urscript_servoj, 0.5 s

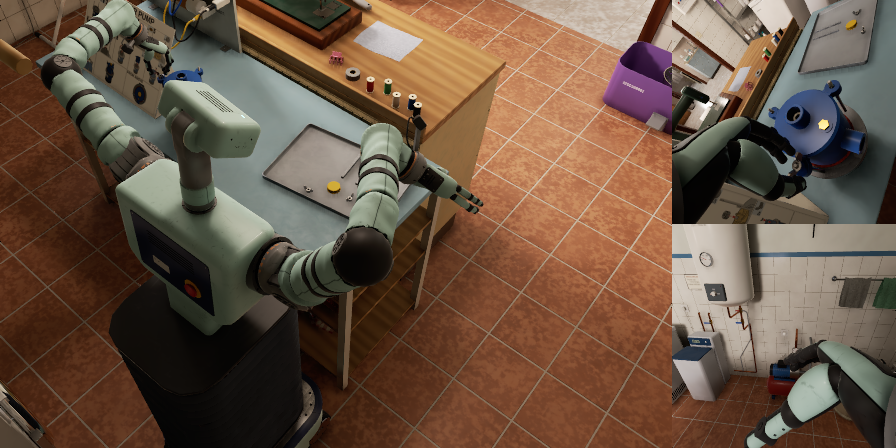R joints 24 146 7 130 -119 105 -50, 371 -391 480, 68 -20 -71, -26 -96 2, 81, tips 13 -10 103, 18 89 104, 3 90 105. L joints 39 107 -46 72 152 -76 -29, 405 613 251, -16 8 -98, -89 42 18, 25, tips 12 -20 105, 20 -58 106, 6 -58 105. Torso joints 271. Base. Camera -447 -715 1438, 49 38 -79, 63 -78 1
servoj([0.4146, 2.5567, 0.1140, 2.2660, -2.0699, 1.8282, -0.8739]) # right
rq_move(0) # right
set_thumb([0.013, -0.010, 0.103]) # right
set_index([0.018, 0.089, 0.104]) # right
set_middle([0.003, 0.090, 0.105]) # right
servoj([0.6763, 1.8603, -0.8108, 1.2502, 2.6559, -1.3331, -0.5133]) # left
rq_move(176) # left
set_thumb([0.012, -0.020, 0.105]) # left
set_index([0.020, -0.058, 0.106]) # left
set_middle([0.006, -0.058, 0.105]) # left
set_torso([0.271])
set_base([0.000, 0.000, 0.0000])

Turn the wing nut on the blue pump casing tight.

servoj([0.4068, 2.5584, 0.1192, 2.2639, -2.0692, 1.8271, -0.8715]) # right
servoj([0.5588, 1.9999, -0.7239, 1.5774, 1.9957, -1.1498, 1.0455]) # left
rq_move(177) # left
set_index([0.020, -0.058, 0.105]) # left
set_base([0.000, 0.000, -0.0003])
